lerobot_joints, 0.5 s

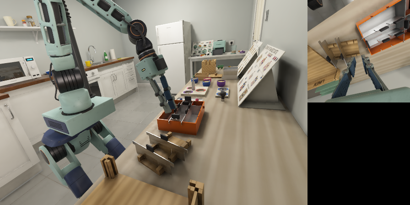R joints 23 9 41 125 -31 31 49, 481 86 146, 37 -5 -93, 14 99 0, 24. Torso joints 267. Base. Camera 716 -364 366, -52 77 -37, 85 51 -13
{"j1.pos": 22.5, "j2.pos": 9.2, "j3.pos": 41.4, "j4.pos": 125.2, "j5.pos": -30.7, "j6.pos": 31.0, "j7.pos": 49.5, "grip.pos": 17, "t1.pos": 267.3, "forward.pos": 0.0, "left.pos": 0.0, "turn_left.pos": 0.0}

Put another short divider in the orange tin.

{"j1.pos": 28.8, "j2.pos": 10.2, "j3.pos": 35.8, "j4.pos": 126.6, "j5.pos": -29.7, "j6.pos": 27.0, "j7.pos": 43.1, "grip.pos": 17, "t1.pos": 267.4, "forward.pos": 0.2, "left.pos": -0.1, "turn_left.pos": 0.0}
